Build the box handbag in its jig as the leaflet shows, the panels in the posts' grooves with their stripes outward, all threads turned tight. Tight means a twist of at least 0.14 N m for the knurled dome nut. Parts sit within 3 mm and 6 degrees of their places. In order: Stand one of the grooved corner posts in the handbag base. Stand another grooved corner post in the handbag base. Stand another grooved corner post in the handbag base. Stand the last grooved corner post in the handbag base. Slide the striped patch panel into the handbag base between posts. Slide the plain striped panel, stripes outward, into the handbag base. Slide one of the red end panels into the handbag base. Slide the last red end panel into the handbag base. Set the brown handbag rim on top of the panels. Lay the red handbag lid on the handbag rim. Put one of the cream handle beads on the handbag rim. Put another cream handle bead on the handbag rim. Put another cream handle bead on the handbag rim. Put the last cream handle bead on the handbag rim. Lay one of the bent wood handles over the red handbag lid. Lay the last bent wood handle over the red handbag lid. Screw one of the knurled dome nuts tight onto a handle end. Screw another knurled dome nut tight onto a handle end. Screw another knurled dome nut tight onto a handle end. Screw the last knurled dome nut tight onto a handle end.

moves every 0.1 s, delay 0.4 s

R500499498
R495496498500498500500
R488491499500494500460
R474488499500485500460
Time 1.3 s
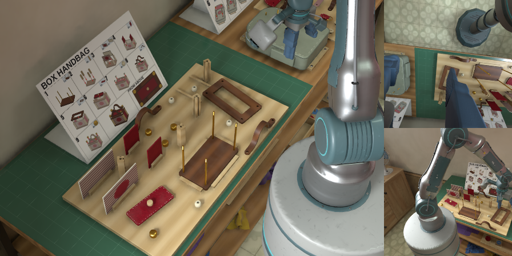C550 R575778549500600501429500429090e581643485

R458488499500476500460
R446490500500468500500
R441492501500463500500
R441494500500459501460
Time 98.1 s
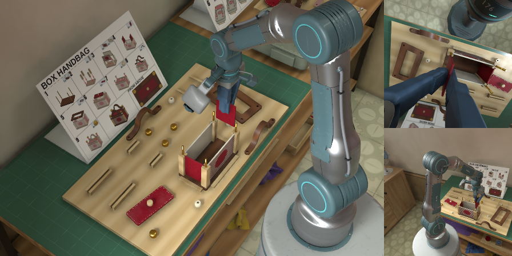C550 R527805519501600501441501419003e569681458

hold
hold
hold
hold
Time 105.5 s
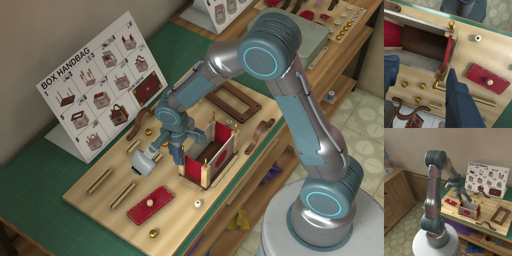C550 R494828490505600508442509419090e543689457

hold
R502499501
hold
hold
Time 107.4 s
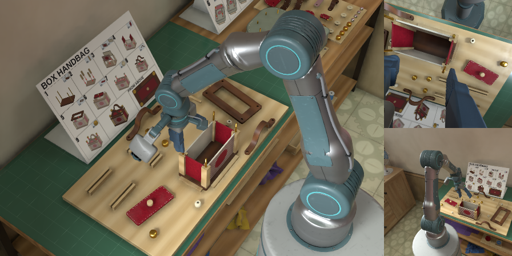C550 R494810491505600508442509419090e555683451

R528493547497502502460
R528496548497502503460
R528499549497502503500
R528500548498503503462
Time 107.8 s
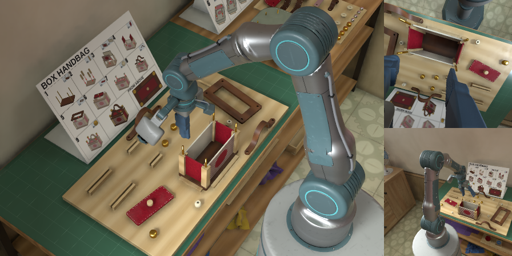C550 R501805502502600505440505420090e560682455

R528503548498503503500
R527505547498503503500
R527508547497503503500
R526510547497502504500
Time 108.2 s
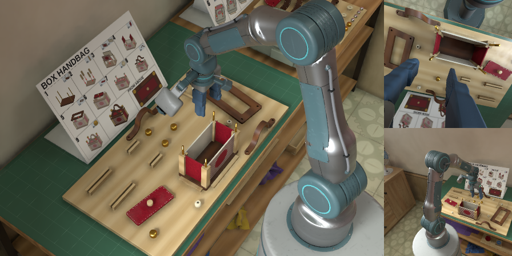C550 R512804522497600500438498422050e563684464

R526513546497502504500
R526517544498503504500
R524522542498503503500
R523527540498503503500
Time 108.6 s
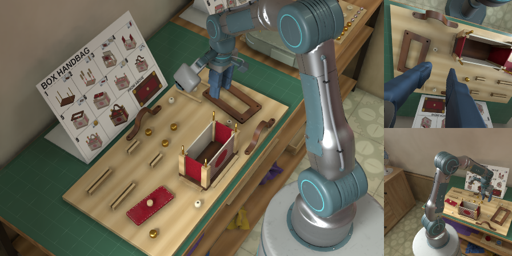C550 R523807541492600495435491424036e565688477

R520533536498502503500
R518539530498502503500
R512542521499502502500
R508541514499502502500
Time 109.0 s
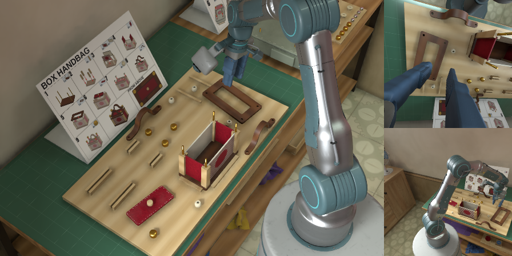C550 R534815559486599491433484427036e568697493

R503532506
R502522501
R500510499
R499505499
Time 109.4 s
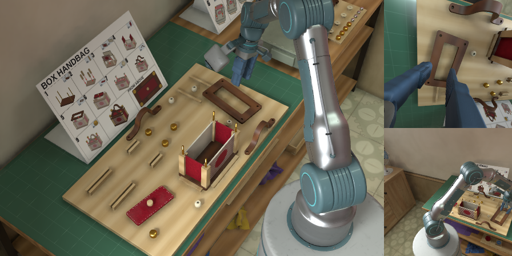C550 R540831570482598488432479430036e569709507

R499501499500500501500
hold
hold
hold
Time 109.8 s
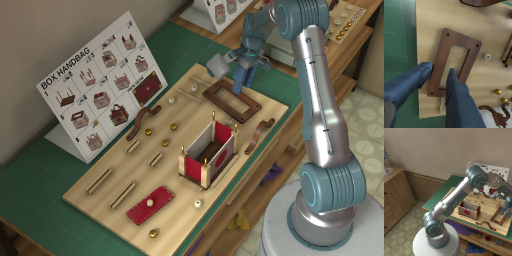C550 R541839572481597488432478430036e569713510

hold
hold
hold
R500498498
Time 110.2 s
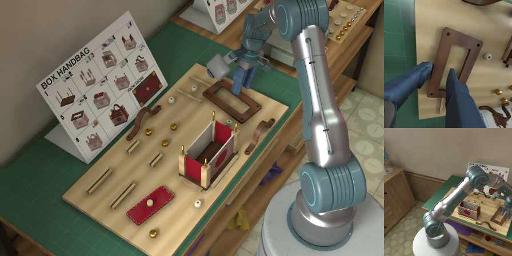C550 R541840572481597487432477430036e569713510

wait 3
R500505499501500499500
R500511499
R500513499
R500511500
R502507501
R502504501500501499494
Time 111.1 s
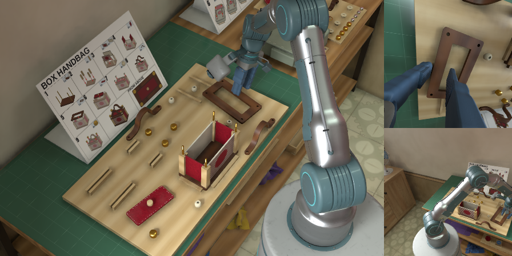C550 R541842571481598488432478430036e569714511

R502503501
R501504500500500500500
hold
hold
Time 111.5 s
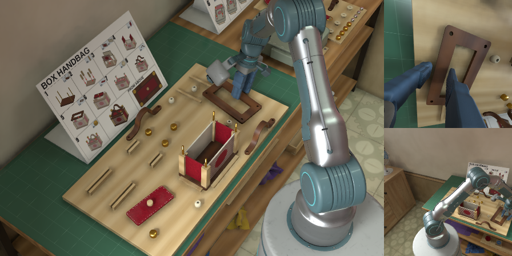C550 R541846572482598488432479430036e569716513

hold
R500499498501500500492
hold
R500499498500500500500
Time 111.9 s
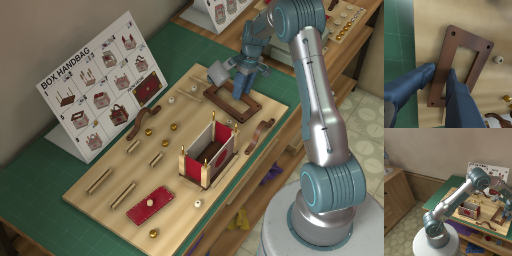C550 R541847573482598488432478430030e569717514

hold
R500499499500500500490
R500499499500500500490
R500499499500500500490
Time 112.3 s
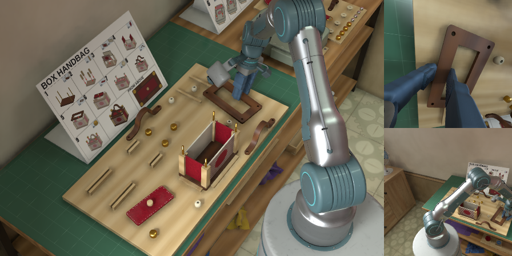C550 R541847572482598488432479430026e569717513

hold
hold
hold
R500487499500499499500
R499475498500496499500
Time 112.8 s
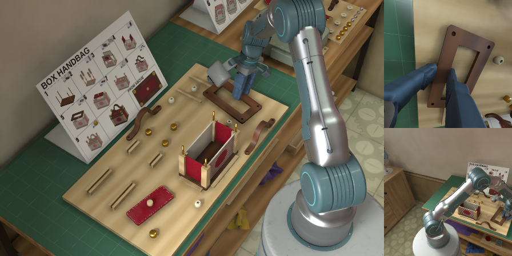C550 R541847572481598488432478430025e569717514

R498458494500487500500
R497449488500479500500
R494445481500472499500
R490448474499468499500
R486454466498465498500
R485459460499463498500
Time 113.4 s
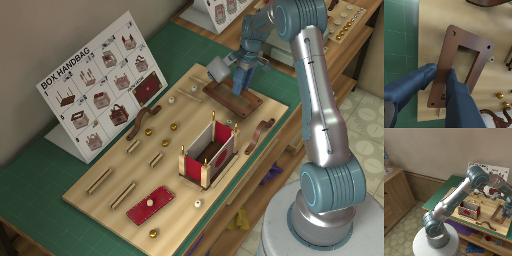C550 R541836571483598486440479423025e569710508

R483466454499461498500
R481471451499460499500
R480477449499460499500
R479482448499461498500
